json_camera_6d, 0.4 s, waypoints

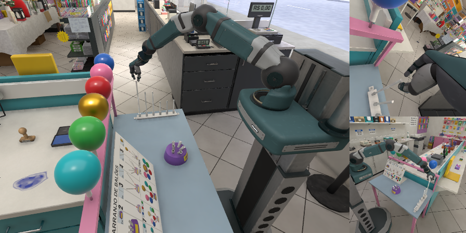R -235 -231 1148, -3 80 60, -77 -40 50, 10, tips 15 29 124, 15 65 125, 6 43 74. Base. Camera 673, 3 -80 -60
{"arm": {"position": [-0.235, -0.231, 1.148], "rotation": [-0.637, 0.447, -0.628, -0.771, -0.400, 0.496], "gripper": 0.010, "thumb": [0.015, 0.029, 0.124], "index": [0.015, 0.065, 0.125], "middle": [0.006, 0.043, 0.074]}, "base": [0.000, 0.000, 0.000]}

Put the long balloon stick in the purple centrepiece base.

{"arm": {"position": [-0.235, -0.213, 1.160], "rotation": [-0.637, 0.448, -0.627, -0.770, -0.401, 0.496], "gripper": 0.008, "thumb": [0.015, 0.030, 0.124], "index": [0.015, 0.064, 0.125], "middle": [0.006, 0.043, 0.075]}, "base": [0.000, 0.000, 0.000]}
